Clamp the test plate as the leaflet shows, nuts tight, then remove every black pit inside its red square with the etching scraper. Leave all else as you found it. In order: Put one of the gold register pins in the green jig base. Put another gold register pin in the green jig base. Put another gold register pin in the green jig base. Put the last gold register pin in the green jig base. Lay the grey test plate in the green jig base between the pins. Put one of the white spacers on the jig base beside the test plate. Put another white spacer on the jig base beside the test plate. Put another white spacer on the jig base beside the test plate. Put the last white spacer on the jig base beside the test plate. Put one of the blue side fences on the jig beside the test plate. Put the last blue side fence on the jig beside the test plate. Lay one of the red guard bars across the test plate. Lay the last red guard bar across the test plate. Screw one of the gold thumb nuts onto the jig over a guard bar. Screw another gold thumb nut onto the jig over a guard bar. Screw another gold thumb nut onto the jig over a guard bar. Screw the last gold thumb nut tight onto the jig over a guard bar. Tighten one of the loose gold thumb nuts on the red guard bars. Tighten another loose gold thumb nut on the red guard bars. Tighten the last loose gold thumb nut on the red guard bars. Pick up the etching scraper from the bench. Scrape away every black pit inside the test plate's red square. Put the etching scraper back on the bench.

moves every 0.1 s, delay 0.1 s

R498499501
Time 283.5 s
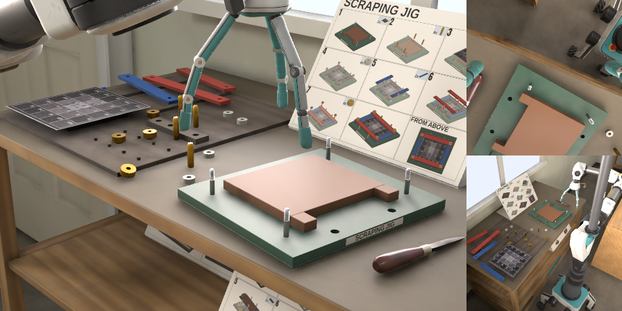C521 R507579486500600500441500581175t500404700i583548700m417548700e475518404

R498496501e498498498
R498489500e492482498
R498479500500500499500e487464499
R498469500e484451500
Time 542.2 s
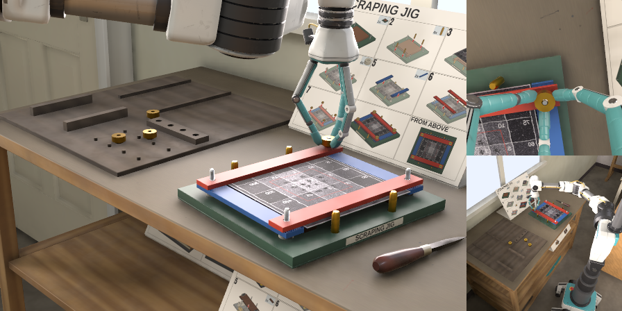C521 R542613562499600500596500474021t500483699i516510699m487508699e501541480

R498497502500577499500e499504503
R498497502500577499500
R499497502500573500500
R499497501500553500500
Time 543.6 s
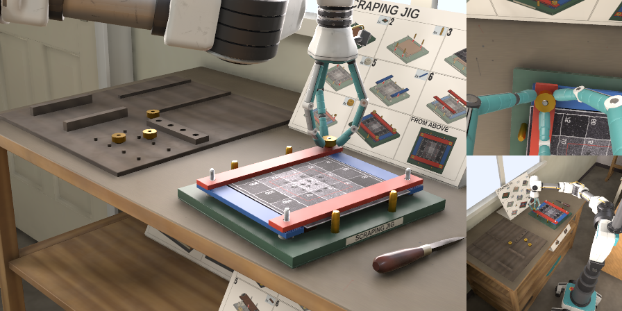C521 R542613563500600500531500405025t500482699i517511699m483509700e500542480

R499498499500430500500t500497500i503501500m500501499
R499498500500425500500t500497500i503502500m500501499
R499498500500423500500i501501500e500496503
R499498500500423500500
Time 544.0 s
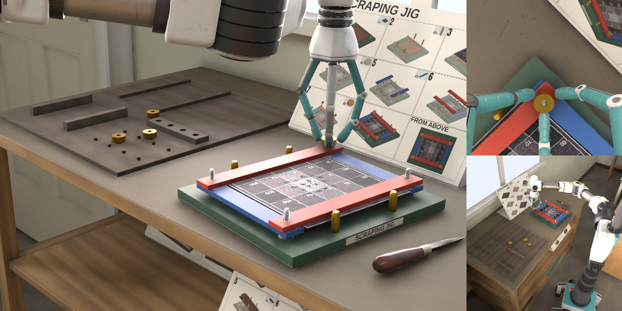C521 R542613563500600500590500456031t500478699i520512699m482510699e500542480

R499498500500423500500
R499498500500423500500m499501500
R498498500500423500500t500499500m498501500e501497503
R498498500500423500500
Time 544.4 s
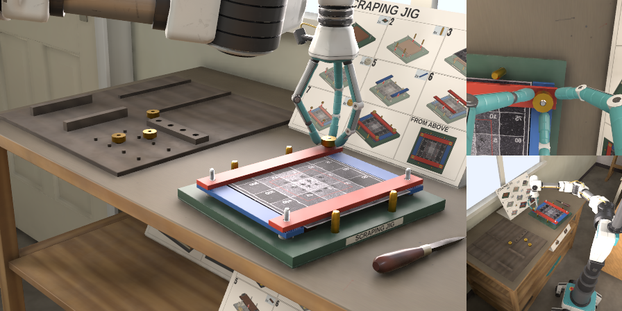C521 R542613563500600499592500539032t500478699i520512699m481511699e501540481

R498498499500423500500
R498498499500423501500
R498499499500423501500t500499500e500497502
R498499500500423501500
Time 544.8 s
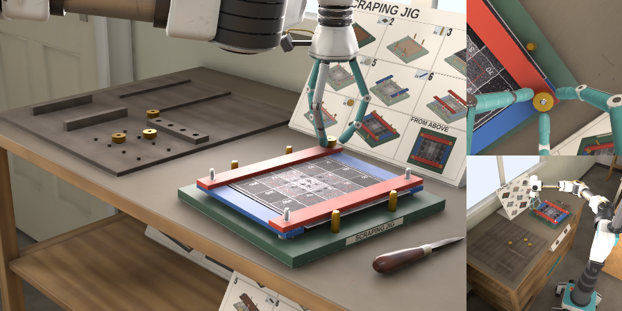C521 R542613563500600500531501595033t500477699i520512699m480511699e501540480

R499499500500423500500
R499498500500423500500
R499498500500423500500e500497502
R498498500500423500500
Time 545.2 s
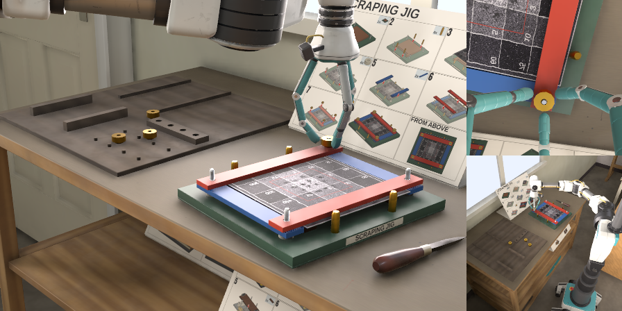C521 R542613563500600499449500586034t500476699i520512699m480511699e501539481

R498498499501423500500
R498498499501423500500
R499498499500423500500
R499499500500423500500e500497503
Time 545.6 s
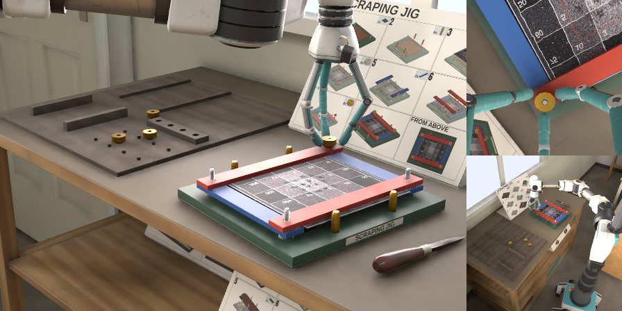C521 R542613563500600500402500518034t500476699i520512699m480511699e501538480

R498499500500423500500
R498498500500423500500
R498498499500423500500
R498498499500436500500
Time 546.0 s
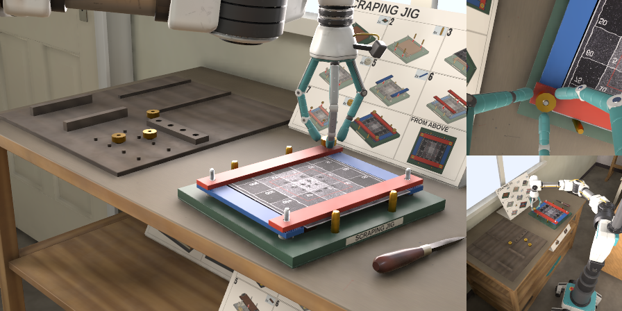C521 R542613563500600499422500437034t500476699i520512699m480511699e501537480

R498499500500458500500
hold
hold
hold
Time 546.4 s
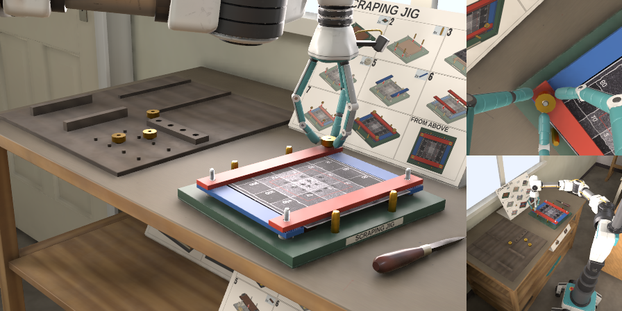C521 R542613563500600499450499414034t500476699i520512699m480511699e501537480

R499498499
Rt500502500i498498500m501499500
Rt500504500i496497500m503498500
hold
Rt500504500i496498500m503498500
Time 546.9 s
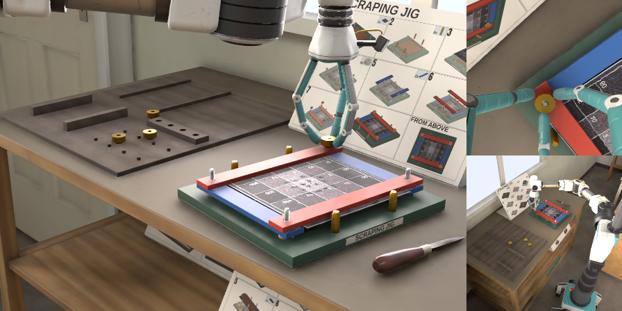C521 R542613563500600499450499413027t500480699i517510699m482510699e501537480

R498498500500504500500t500504500i496498500m504498500
R498498500500524500500t500504500i499500500m500501500e500498503
R498499500500547500500t500499500i499499499m501500500
R498499500500565500500t500504499i491496497m507495498
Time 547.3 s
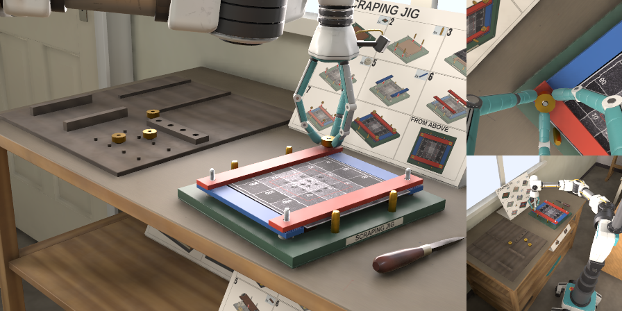C521 R542613563500600499433499425025t500482699i517509700m483510699e501537480

R498499499500573500500t500509497i485493495m512492496
R498499500500576499500t500508497i487495496m510494496
R498499500500577499500i486495496m511493496e500502502
R498499500500578499500t500509497i484494495m513492495
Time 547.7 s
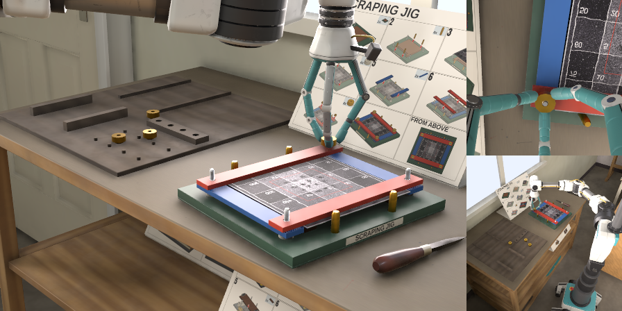C521 R542613563500600500400500498021t500484698i517506699m485509699e501538480

R498498500500578500500t500510497i482494494m514491495
R498498500500577500500t500512496i480493493m515490494
R498498501500577500500e499502502
R498498501500577500500i480494493
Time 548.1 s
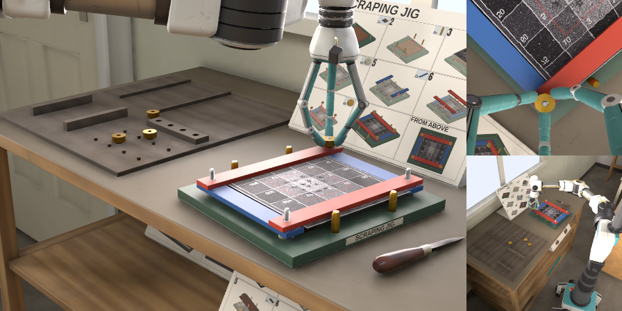C521 R542613563500600500433500574021t500484698i516506699m485509699e501539480

R498498501500577499500
R498499501500577499500
R498499501500577499500e500502503
R499498501500578500500
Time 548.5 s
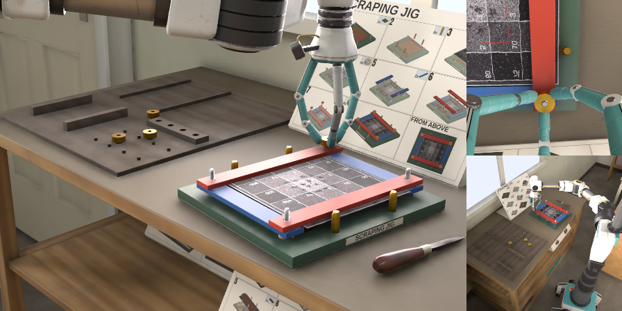C521 R542613563500600499512501599021t500484698i516506699m485509699e501539480

R499498501500578500500
R499499501500577500500
R499499501500577499500
R499499500500577499500e500503503
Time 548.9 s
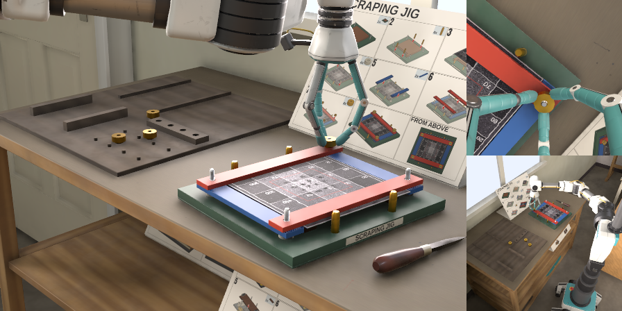C521 R542613563499600499583501555021t500484698i515506699m484508699e501540480

R499499500500578499500
R499499500500577499500
R499499499500577500500i482495494m517491494
R499499499500577500500e499503500
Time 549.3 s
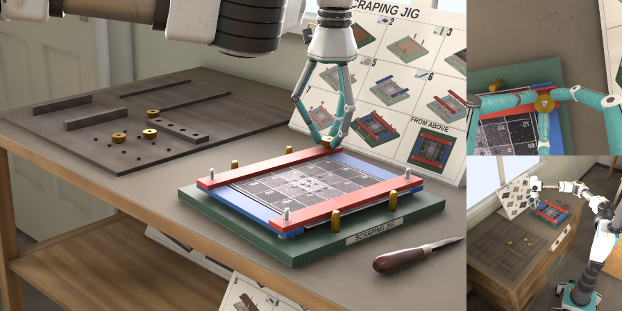C521 R542613563500600499596500473021t500484698i515506699m484509699e500541480

R499499499500578500500
R499499499500578499500
R499499499500574499500
R498499499500553500500
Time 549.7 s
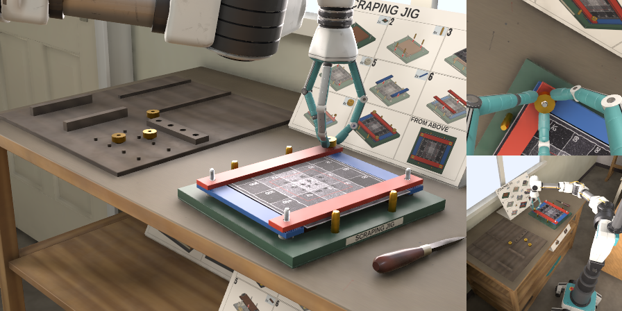C521 R542613563500600500543500410021t500484698i515507699m484509699e500542480

R498499499500530500500
Rt500507498i487497496m512494496
Ri486496496m513494496
Rt500509498i483495495m515492495
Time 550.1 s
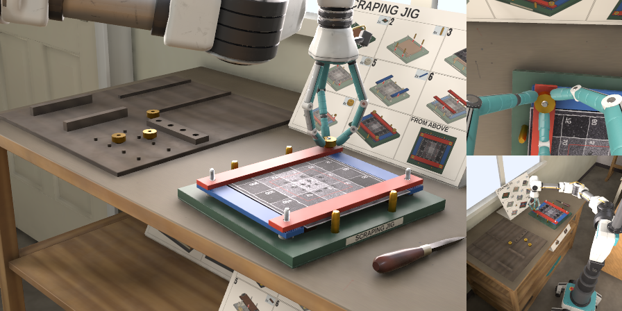C521 R542613563500600500518500402021t500484698i516507699m485509699e500543480

Rt500511497i481494494m516491494
Rt500505498i490497497m508496497
Rt500500499i500500501m500500501
Rt500499500i501501500m499501500
Rt500498500i501501500m499501500
R498491499500499500500t500498500i501501499m498501499
R498478500500496500500t500498500i502502500m497501500e501490501
R488468505500487500500t500493501i507506500m494503501
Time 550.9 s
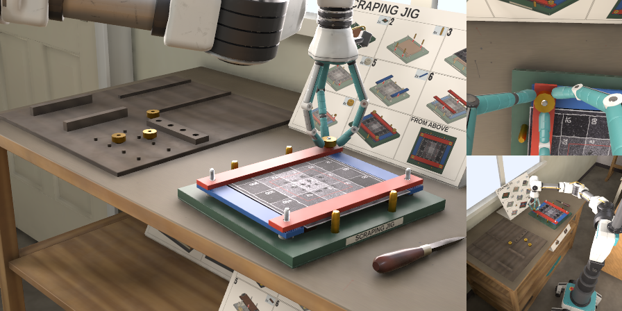C521 R542612563500600500519500402028t500480698i519508699m482511699e500542480

R472467512500472500500t500493501i506505500m494503501
R455475520500459500500t500494501
R445485525500450500500i500502500
R440493527500448500500
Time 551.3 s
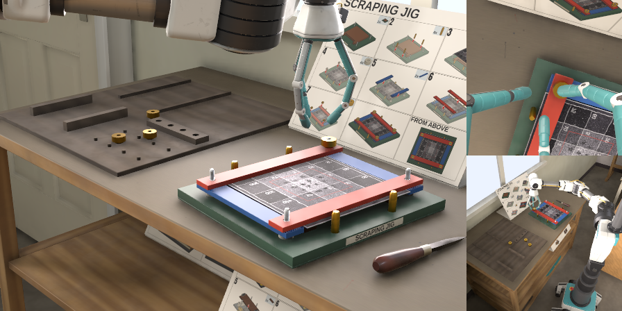C521 R531603568500600500554500416042t500473699i524513699m476514700e501540481

R438497527500447500500t500499500e498503513
R438499527500447501500e498501517
R438499527500447501500
R438499527500448501500
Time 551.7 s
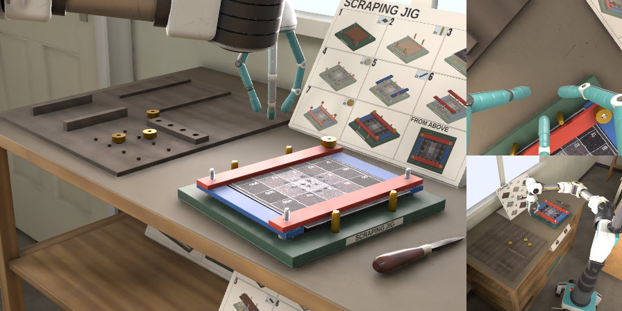C521 R512603577500600500592500460042t500472700i524514699m476514700e500540486

R438499527500448500500
R438498527500448500500
R438498528500447500500
R438499528500447501500e491501532
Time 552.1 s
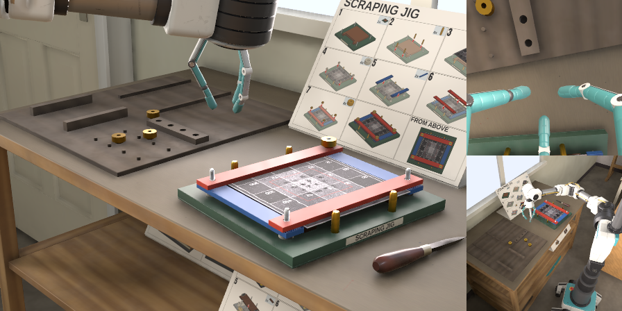C521 R492603586500600500598500518042t500472700i524514699m476514700e498542495

R438499528500447501500e490500534
R438500527500448501500e488500535
R438501527500448500500e486502537
R442507525500449500500e485504535
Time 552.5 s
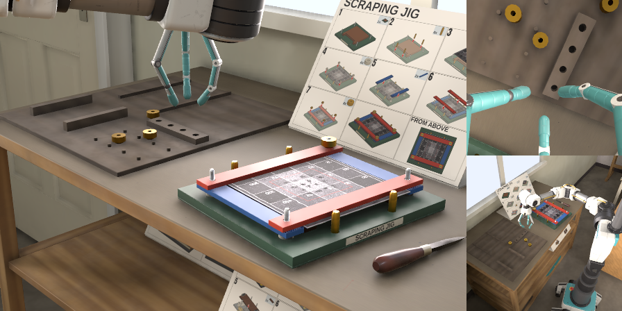C521 R472603595500600499572500570042t500472700i524514699m476514700e494542507

R449514522500452500500
R461521516500460500500
R476524510500472500500
R488520504500483500500
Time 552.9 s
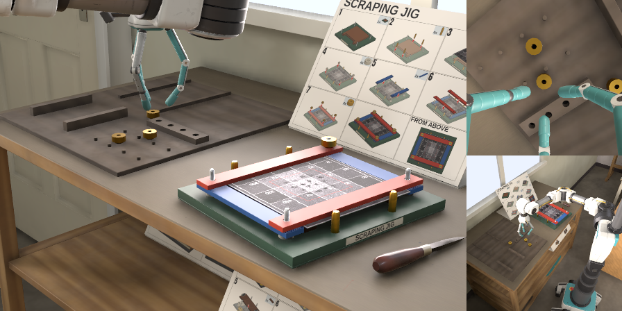C521 R459609601500600499532501595042t500472700i524514699m476514700e490544516

R495513501
hold
hold
R499499500
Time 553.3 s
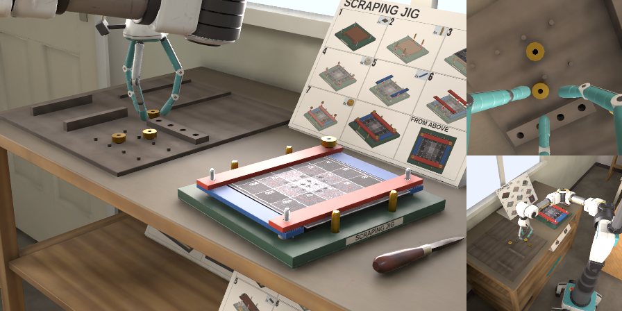C521 R458612602500600499525501597042t500472700i524514699m476514700e489546516

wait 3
R499506497501500500500
R498513495
R498521494501500501500
R499522495
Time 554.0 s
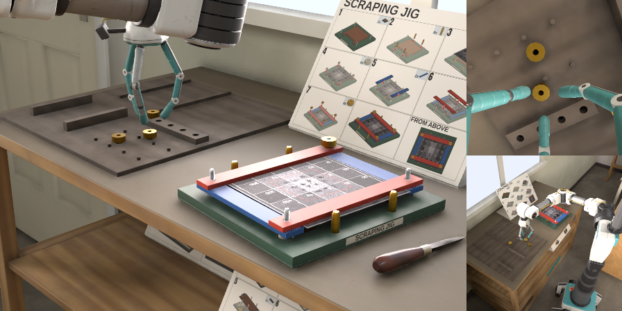C521 R458616601500600500525500597042t500472700i524514699m476514700e490548515

R499521497
R499516499
R498510499
hold
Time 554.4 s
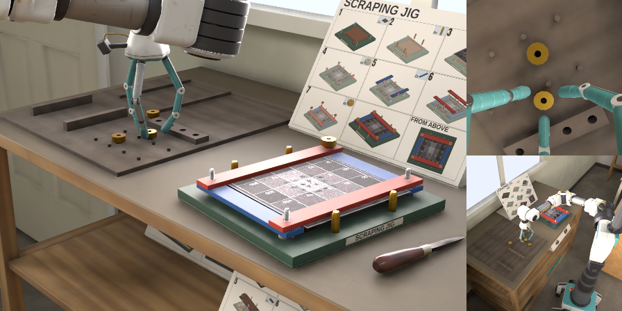C521 R458622600499600500525500597042t500472700i524514699m476514700e489551513

hold
hold
Rt500503500i498499500m503498500
Rt500505500i496497500m505497500
Rt500505500
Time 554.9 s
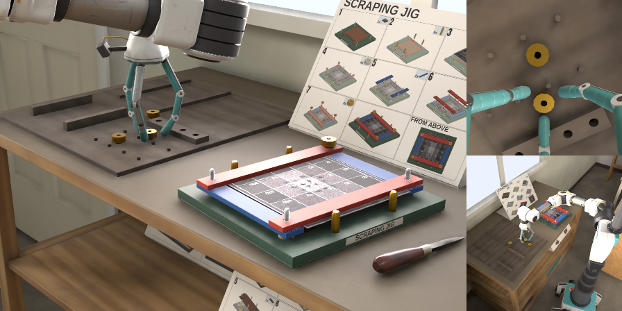C521 R457623600499600500525500597039t500474699i523514699m478513700e489551513

Rt500505500i496498500m505497500
Rt500505500i496498500m505497500
Rt500505500i496498500m505497500
Rt500505500i496498500m505497500
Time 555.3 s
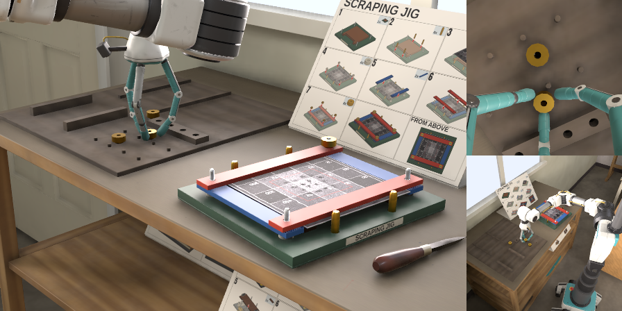C521 R457622600499600500525500597026t500481700i518510699m484509700e489551513

R499496500t500500499i496498501m500500499
R499485500t500502499i500499500m503498499
R501470499500498500500t500508498i492495497m511493496
R508456494500489500500t500514496i485491493m518490493
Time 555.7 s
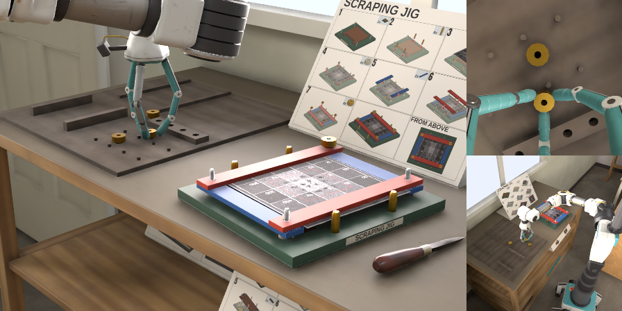C521 R458621600499600500525500597024t500481699i516509700m485509700e490550513

R517451487500479499500t500514496i484491494m517490494e513472486
R531456478500471499500
R542466470500468500500m515489494
R549477465500467500500
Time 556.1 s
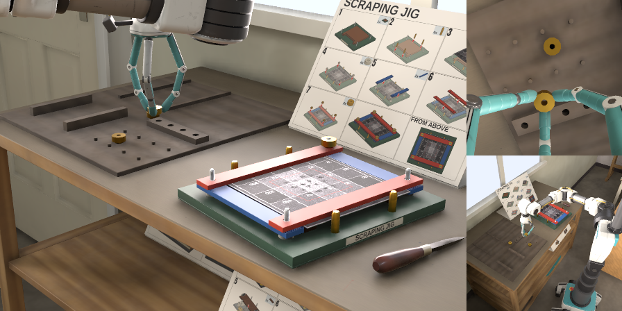C521 R464606596500600501503499600021t500483699i515509699m486509700e494541507

R553486463499467500500t500515495i483489493m518488492
R554492463499466500500t500516494i481488492m520487491
R554496463499466499500t500518494i479486491m522485490
R555498462500466499500
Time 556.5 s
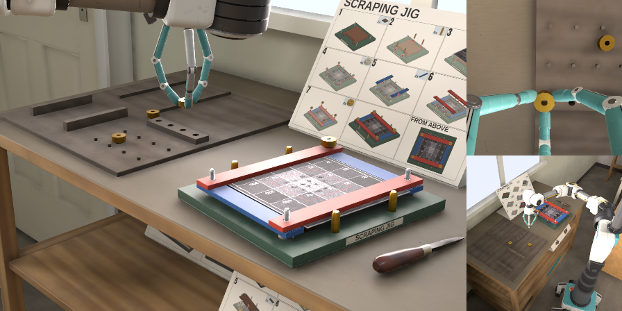C521 R481602584499600501467499594021t500483699i515509699m486509699e499538492

R554499462500467499500e508491455
R555499462500467500500
R555498462500466500500
R555498462500466499500
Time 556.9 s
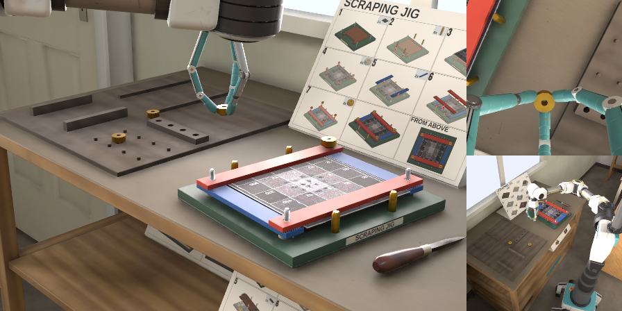C521 R499602572499600501435499576020t500483699i514509699m486509699e501536478

R555498462500466499500
R554499462500466499500
R554499462500466499500
R554499462500466499500
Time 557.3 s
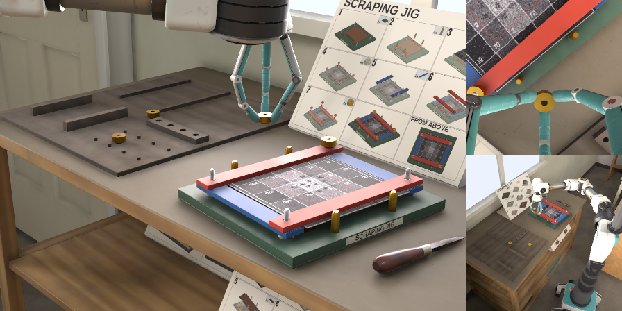C521 R518602560499600501411499546020t500483699i514509699m486509699e502535468

R555498462500466499500e499495480
R555498462500467499500e499494483
R555498463500467499500e499495487
R554499463500466499500e499496490
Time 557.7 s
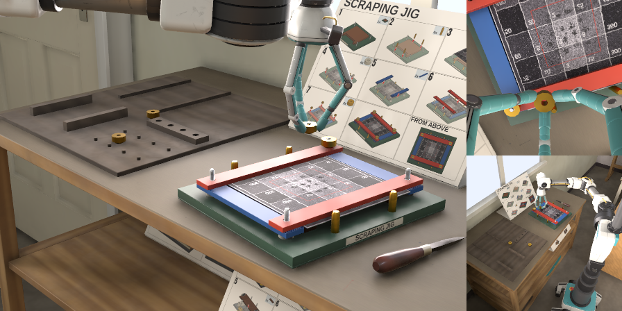C521 R536602548499600501401499510020t500483699i514509699m486509699e501533461

R554499462500466499500
R554499462500466499500
R553499462500467499500
R550501465500468499500i479485490m521484490
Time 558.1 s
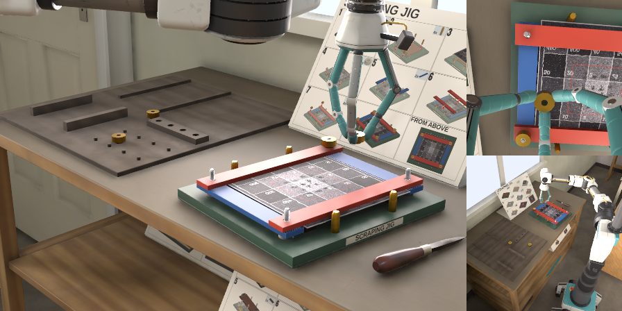C521 R554602536499600500404499473020t500483699i514509699m486509699e501532460

R543504469500472499500
R530510479500478499500
R517514487500486499500
R506512494t500512496i487489494m515489494
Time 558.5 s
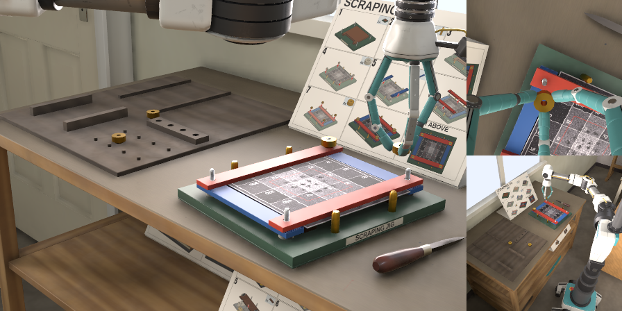C521 R568605527499600500416499446020t500483699i514509699m486508699e501533462

R501507497500497499500
hold
R498499500t500513496m514489494
R498498500500500499500
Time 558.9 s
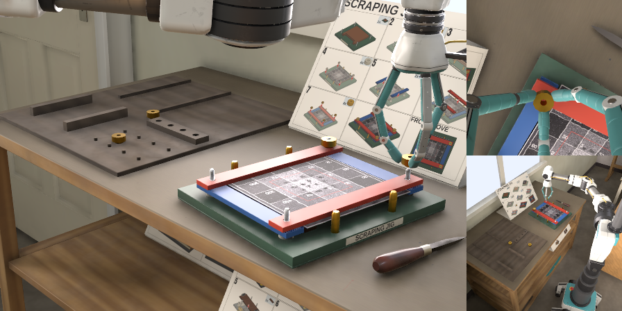C521 R569608526499600500418500442021t500482699i515508699m486508699e501534462

hold
hold
hold
R497499500
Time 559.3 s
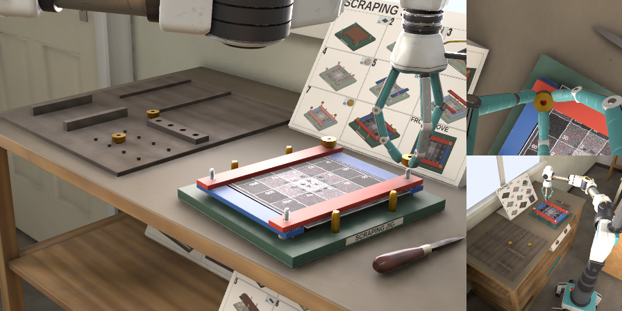C521 R569608526500600500418500442021t500482699i514508699m486507699e501534461

R497500500
R497501500
R497502499
R497503499
R498503499
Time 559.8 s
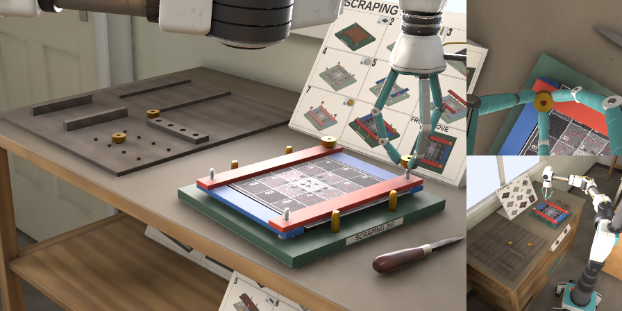C521 R569609526500600500418500442021t500482699i514508699m486507699e501534461

hold
Ri488489494
hold
hold
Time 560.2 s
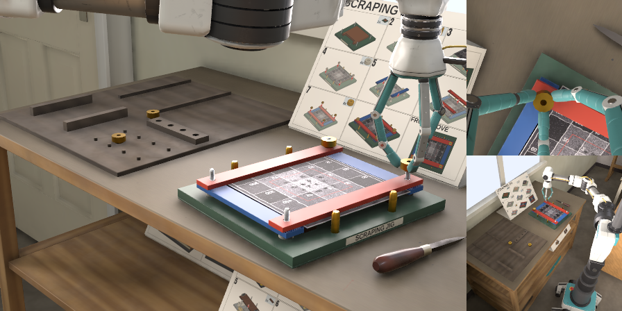C521 R569610526500600500418500442021t500482699i515508698m486507699e501534461

R498502500
R498505500
R498507500
R498507499
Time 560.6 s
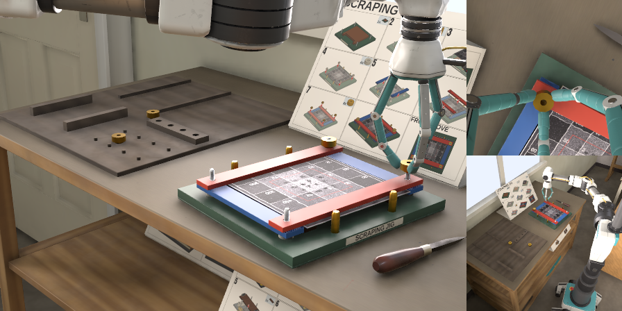C521 R569611526500600500418500442021t500482699i515508698m486507699e501535461

hold
hold
hold
hold
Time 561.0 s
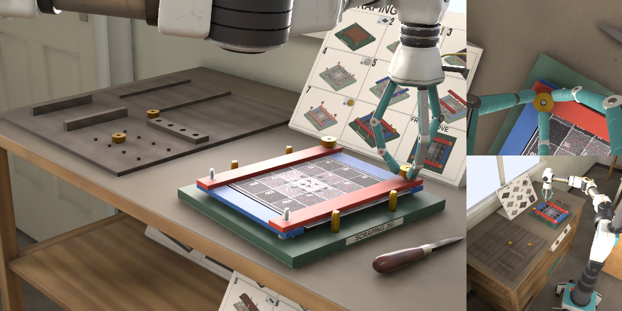C521 R569613526500600500418500442021t500482699i515508698m486507699e501535461

hold
R498499500500523500500
R498499500500547501500e500500505
R498499500500567501500
R499499500500574501500
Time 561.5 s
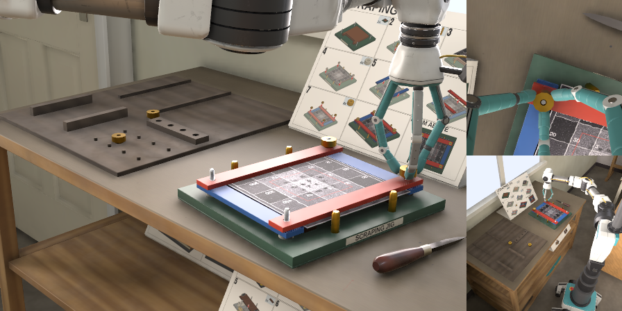C521 R569613526500600501403500477021t500482699i515507698m486508699e501535461

R499499499499575500500t500515496i486490495m514487494
R499499499499576500500t500517495i483489494m516486493e500501505
R498499499499576500500t500519494i481487492m519484491
R498498499500576500500i481486492m520484491
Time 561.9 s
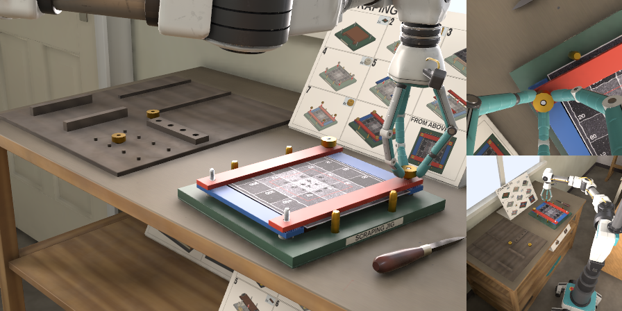C521 R569613526500600500418500557021t500482699i514508698m486507699e501535462

R498498498500576500500
R498498498500576500500
R498498498500576501500e500501504
R497498498500577501500
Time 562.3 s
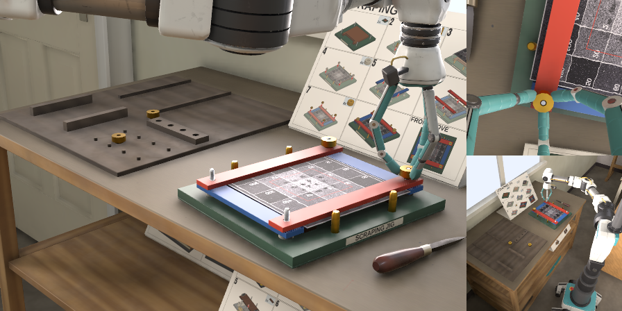C521 R569613526500600500488500599020t500482699i514508698m485507699e501536462

R497498498500577501500
R497498499500577500500
R497498499500576500500
R497498499500576500500e501502505
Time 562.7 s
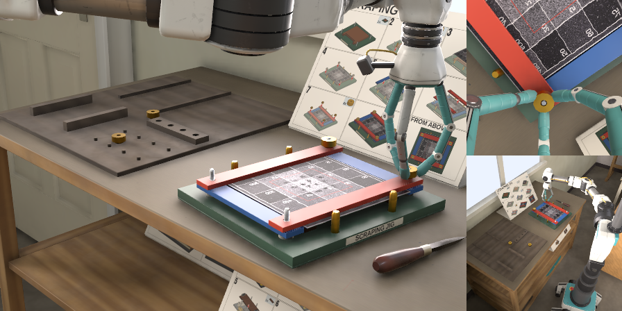C521 R569613526500600500567500574020t500483699i514509698m485508699e501536462

R497498499500576501500
R497498500500576501500
R497498500500576501500
R496498500500576500500i482484491e501500504
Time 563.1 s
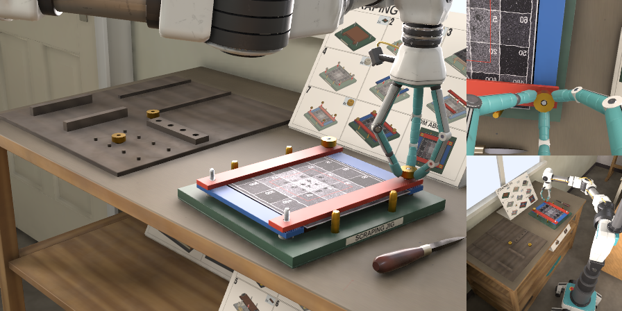C521 R569613526500600500600500499020t500483699i514509699m486508699e501536462

R496498500500576500500
R497497500500576500500
R497497501500576500500
R497497501500576500500
